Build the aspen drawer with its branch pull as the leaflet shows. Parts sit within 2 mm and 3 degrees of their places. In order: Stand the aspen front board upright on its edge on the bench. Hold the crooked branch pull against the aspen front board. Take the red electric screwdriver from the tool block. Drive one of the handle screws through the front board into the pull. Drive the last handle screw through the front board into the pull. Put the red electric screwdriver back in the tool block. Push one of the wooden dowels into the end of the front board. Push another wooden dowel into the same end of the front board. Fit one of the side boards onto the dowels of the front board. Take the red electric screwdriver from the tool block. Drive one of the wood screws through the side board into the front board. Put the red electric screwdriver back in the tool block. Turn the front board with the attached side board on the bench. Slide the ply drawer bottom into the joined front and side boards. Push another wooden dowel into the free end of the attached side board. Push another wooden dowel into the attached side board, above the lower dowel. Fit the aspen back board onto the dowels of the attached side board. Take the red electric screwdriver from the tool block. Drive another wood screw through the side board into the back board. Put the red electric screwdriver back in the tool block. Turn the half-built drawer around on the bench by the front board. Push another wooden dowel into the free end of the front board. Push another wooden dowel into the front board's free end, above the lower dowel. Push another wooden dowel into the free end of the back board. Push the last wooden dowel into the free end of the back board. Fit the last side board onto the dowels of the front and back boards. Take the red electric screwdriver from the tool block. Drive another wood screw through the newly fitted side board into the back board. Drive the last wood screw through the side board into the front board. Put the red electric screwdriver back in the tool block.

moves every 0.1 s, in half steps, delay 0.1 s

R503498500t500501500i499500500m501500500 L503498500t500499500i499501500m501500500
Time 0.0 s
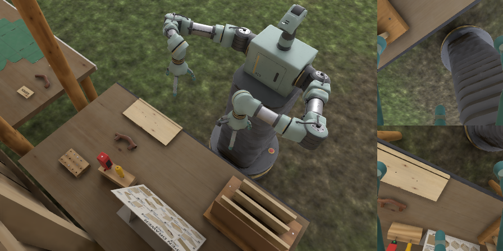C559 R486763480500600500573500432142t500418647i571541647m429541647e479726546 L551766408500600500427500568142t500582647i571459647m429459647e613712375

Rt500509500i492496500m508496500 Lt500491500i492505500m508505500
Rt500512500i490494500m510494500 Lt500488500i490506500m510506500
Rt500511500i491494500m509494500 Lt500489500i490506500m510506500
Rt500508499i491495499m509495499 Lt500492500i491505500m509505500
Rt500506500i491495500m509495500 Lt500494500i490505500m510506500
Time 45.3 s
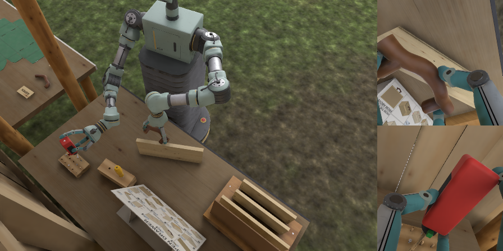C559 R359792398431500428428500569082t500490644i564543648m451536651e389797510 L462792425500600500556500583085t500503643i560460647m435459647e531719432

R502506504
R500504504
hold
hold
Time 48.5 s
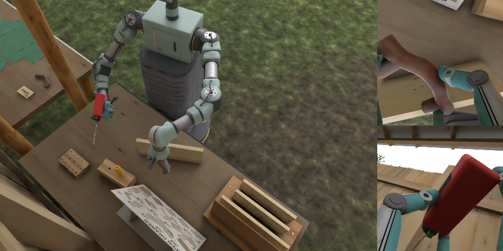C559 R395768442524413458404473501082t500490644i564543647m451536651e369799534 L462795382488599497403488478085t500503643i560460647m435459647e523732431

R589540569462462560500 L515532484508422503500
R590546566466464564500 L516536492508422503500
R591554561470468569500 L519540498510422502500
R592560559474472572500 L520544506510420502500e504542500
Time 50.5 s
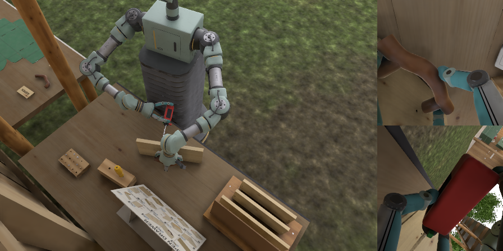C559 R468825465590541487541409496082t500490644i564543648m451536651e363775514 L472821388488599497484495401085t500503643i560460647m435459647e535752432

hold
R499496494500502500500
R500496500
R501496502
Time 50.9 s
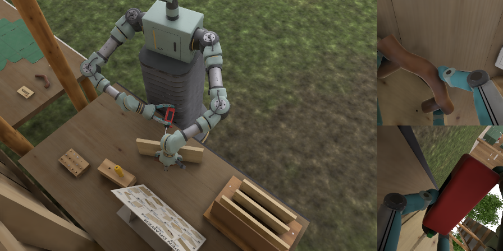C559 R469825462589543486543410496082t500490644i564543648m451536651e365774512 L472821388488599497484495401085t500503643i560460647m435459647e535752432

hold
hold
L500496504502500499500
L502496508
L501496513505500497500
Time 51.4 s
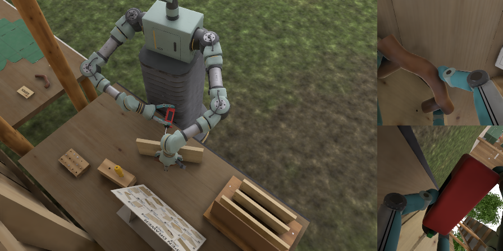C559 R469825462589543485543410496082t500490644i564543648m451536651e365774512 L472821388488599497484495401085t500503643i560460647m435459647e535752432

L501498517505500497500
L502498519507500497500
L502498519
L501496517
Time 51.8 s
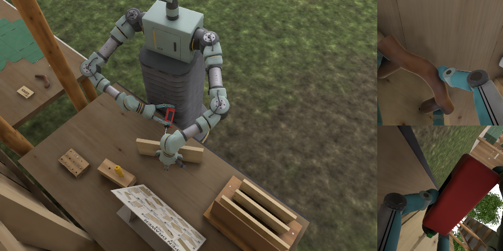C559 R469825462589543485543410496082t500490644i564543648m451536651e365774512 L472821390490599500484498401085t500503643i560460647m435459647e534752432

L501496513
L502496510
L502496508
hold
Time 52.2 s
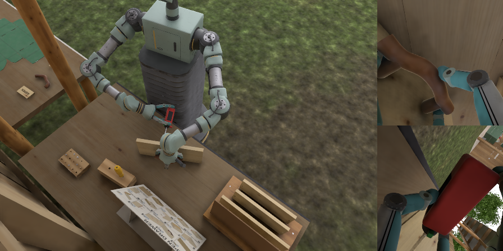C559 R469825462589543485543410496082t500490644i564543648m451536651e365774512 L472821392490600501484500401085t500503643i560460647m435459647e535752432

hold
hold
hold
R500496500
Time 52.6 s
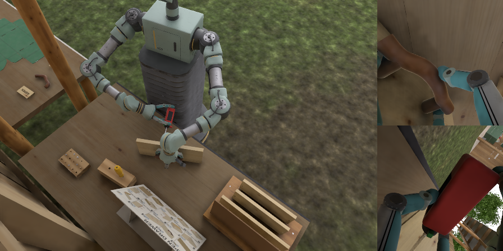C559 R469825462589543485543410496082t500490644i564543648m451536651e365774512 L472821392490600501484500401085t500503643i560460647m435459647e535752432

R499496498
R499494494
R500494491
R499494489
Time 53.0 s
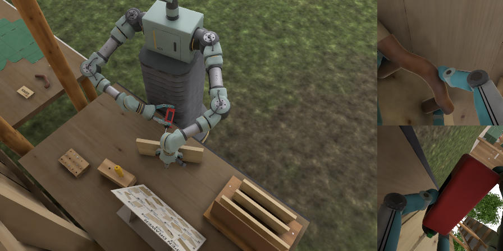C559 R469825462589543485543410496082t500490644i564543648m451536651e365775512 L472821392490600501484500401085t500503643i560460647m435459647e535752432

R499494487
R499496489
R499496489
hold
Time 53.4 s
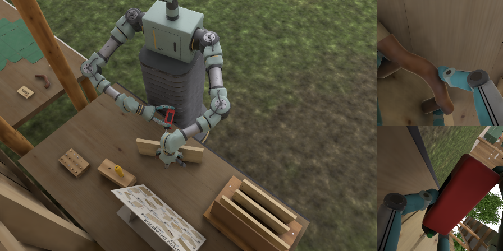C559 R468825460589543485543410496082t500490644i564543648m451536651e366775511 L472821392490600501484500401085t500503643i560460647m435459647e535752432

R499494494
R497496495
R497496495
R498496492
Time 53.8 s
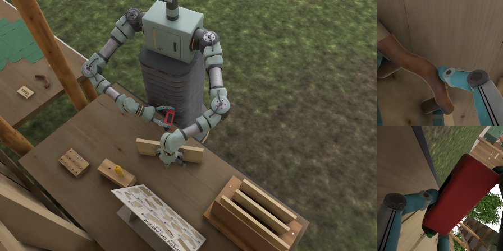C559 R469825458589543485543410496082t500490644i564543648m451536651e366775510 L472821392490600501484500401085t500503643i560460647m435459647e535752432

R498496492
R498496490
R497496488
R498496490
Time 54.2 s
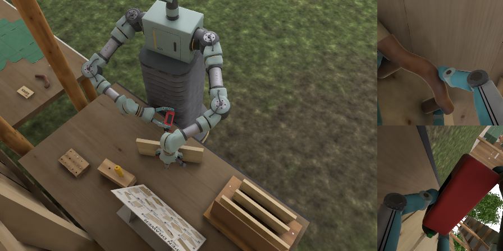C559 R468825457589543485543410496082t500490644i564543648m451536651e367775510 L472821392490600501484500401085t500503643i560460647m435459647e535752432

R498494492
hold
hold
hold
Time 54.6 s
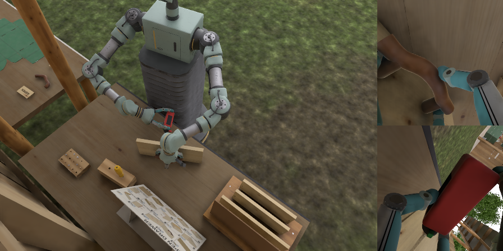C559 R468825455589543485543410496082t500490644i564543648m451536651e368775509 L472821392490600501484500401085t500503643i560460647m435459647e535752432

hold
R497496499 L500498504499500498500
R498496496 L501498506
R497496495
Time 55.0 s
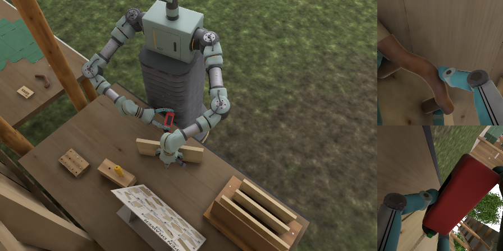C559 R468825455589543485543410496082t500490644i564543648m451536651e368775509 L472821392490600501484500401085t500503643i560460647m435459647e535752432

R497496495
R498496496 L501496506500502500500
R498496496 L501496506500504500500
R498496496 L502496508500506500500
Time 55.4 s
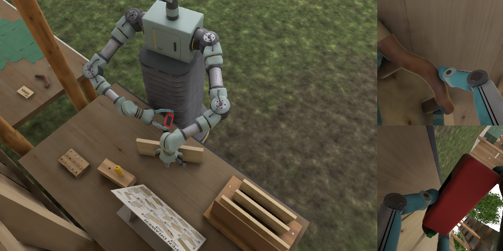C559 R468825453589543485543410496082t500490644i564543648m451536651e368775509 L472821392491600501484499401085t500503643i560460647m435459647e535752432

L500496509502506499500
R498496496497502499500 L501498511502506499500
R497496495 L501498511502506499500
L499498512
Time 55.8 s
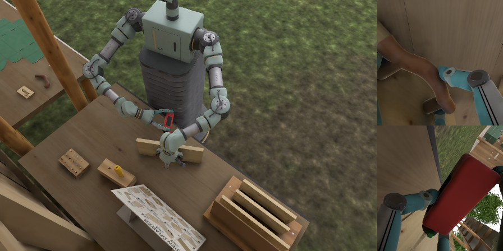C559 R468825453589543486543410496082t500490644i565542647m452536651e368776509 L472821392491600501482500402085t500503644i559458647m434462647e535751432

L500498513500506500500
R497494495
hold
L499498512
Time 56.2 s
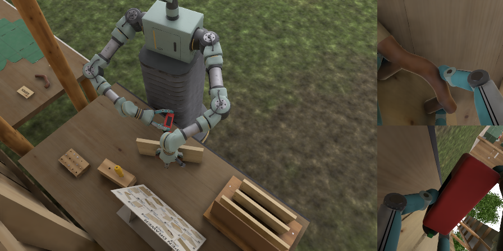C559 R468825453589542485542410496082t500490644i565542647m452537651e368776509 L473821393491600501480499402085t500504644i558458647m434464647e536751432

R497496495 L499498512502504499500
hold
R497496493500502500500
hold
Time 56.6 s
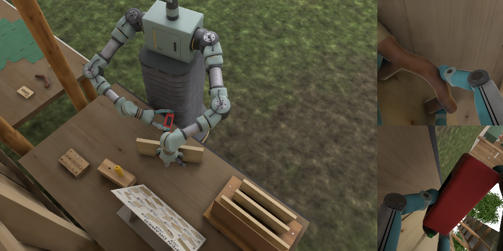C559 R468825453589542485542410497082t500490644i565542647m452537651e368776509 L473821393491600501480499402085t500504644i558458647m434464647e536751432

hold
L498498514502506499500
R497496493498502501500
hold
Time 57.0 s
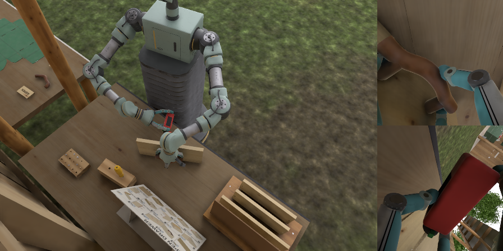C559 R468826453589542485542410496082t500490644i566541647m453537651e368776509 L473821393491600501480499402085t500504644i558458647m434465647e536751432

L498498514500506500500
R496494491 L499498516500508500500
hold
hold
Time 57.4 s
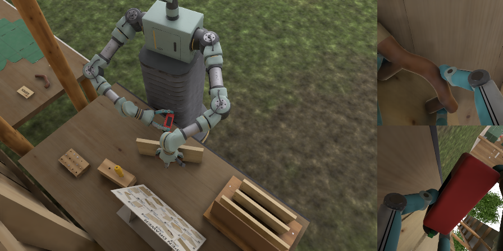C559 R468826453589543484543410497082t500490644i566541647m453537651e368776509 L473821393491600501478499402085t500505645i558458647m433466647e536751432

hold
hold
hold
hold
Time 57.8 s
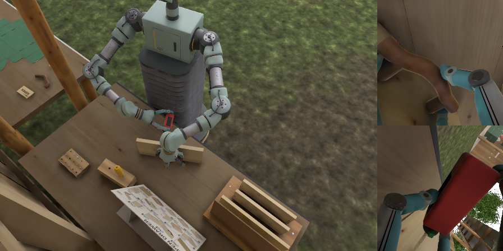C559 R468826453589543485543410497082t500490644i566541647m453537651e369776509 L473821393491600501477499403085t500505645i557458647m433467648e536751432

hold
hold
hold
hold
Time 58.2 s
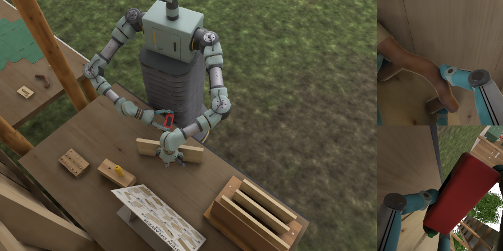C559 R468826453589543485543410497082t500490644i566541647m453537651e369776509 L473821393491600501477499403085t500505645i557458647m433467648e536751432

R496492491
hold
hold
hold
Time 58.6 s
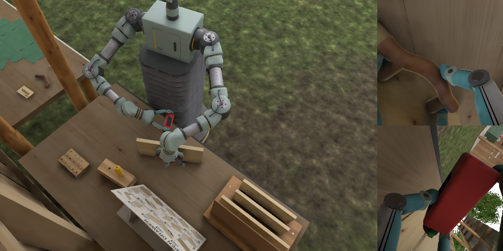C559 R468826453589543485543410497082t500490644i566541647m453537651e369776509 L473821393491600501477499403085t500505645i557458647m433467648e536751432

hold
R497494493
hold
hold
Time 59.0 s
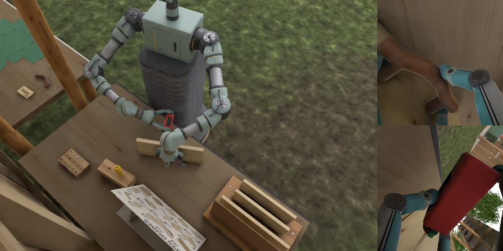C559 R468826453589543485543410496082t500490644i566541647m453537651e369776509 L473821393491600501477499403085t500505645i557458647m433467648e536751432

hold
hold
hold
hold
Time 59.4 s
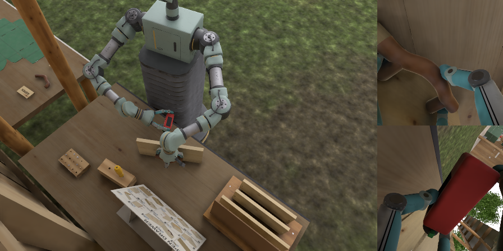C559 R468826452589543484543410496082t500490644i566541647m453537651e369776509 L473821393492600501477499403085t500505645i557458647m433467648e536751432

R496494491
hold
hold
hold
